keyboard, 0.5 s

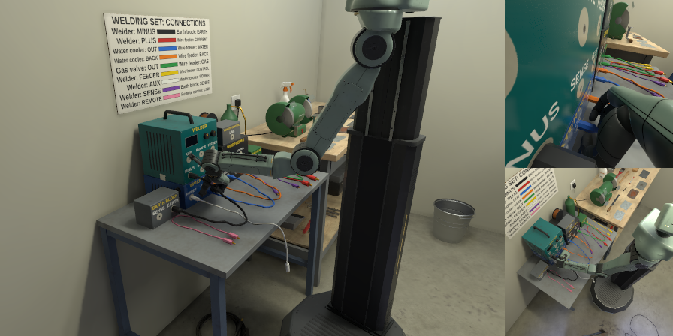R -193 647 1344, -42 89 17, 55 10 83, 16, tips 22 31 129, 23 81 130, 8 52 86, -13 49 76. Base. Camera 1480, 0 37 93, 100 0 0

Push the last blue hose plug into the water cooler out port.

> d10 r20 s9 x1 middle 0 0 1 ring 0 0 2
